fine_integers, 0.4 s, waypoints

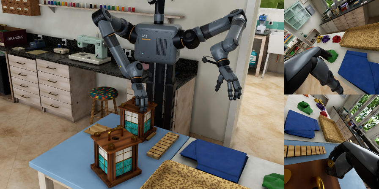R 501 55 203, 1 -1 -100, 82 58 0, 28, tips 16 24 123, 25 68 124, 6 68 125, -14 42 56. L 453 473 340, -1 0 -100, -71 -70 1, 96, tips 17 13 122, 29 -106 123, 6 -107 125, -18 -107 121. Base. Camera 1789 486 824, -88 -30 -37, -33 94 3
50075,5457,20277,14384,27803,-120,2768,1607,2374,12330,2544,6786,12404,560,6798,12452,-1352,4240,5641,45251,47338,33958,28920,-12127,-148,9600,1687,1266,12195,2906,-10598,12349,560,-10690,12459,-1799,-10702,12099,0,0,0

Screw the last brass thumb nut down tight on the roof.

50013,5380,20265,2323,31275,-187,3008,1609,2380,12332,2544,6990,12404,560,6947,12456,-1334,4029,6521,45210,47455,33913,28917,-12125,-144,9600,1683,1260,12197,2905,-10594,12350,560,-10686,12460,-1800,-10705,12098,-6,1,1
